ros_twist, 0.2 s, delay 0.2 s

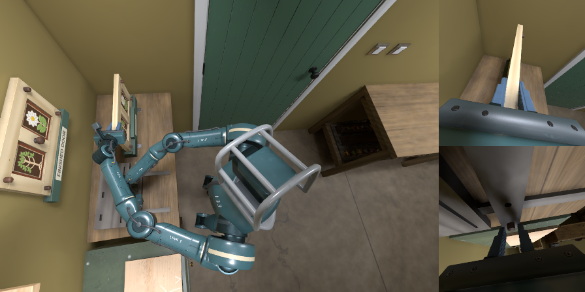R 470 185 49, -28 64 -71, -91 -41 0, 25. L 634 -190 259, 28 -80 -52, -94 -33 0, 22. Base. Camera 200 132 1132, -6 -36 -93, -97 -19 13

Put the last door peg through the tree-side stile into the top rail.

right_twist: {linear: {x: -0.002, y: 0.000, z: -0.002}, angular: {x: 0.00, y: 0.00, z: 0.00}}
right_gripper: {position: 0.000}
left_twist: {linear: {x: 0.000, y: 0.000, z: 0.000}, angular: {x: 0.00, y: 0.00, z: 0.00}}
left_gripper: {position: 0.010}
cmd_vel: {linear: {x: 0.000, y: 0.000}, angular: {z: 0.00}}
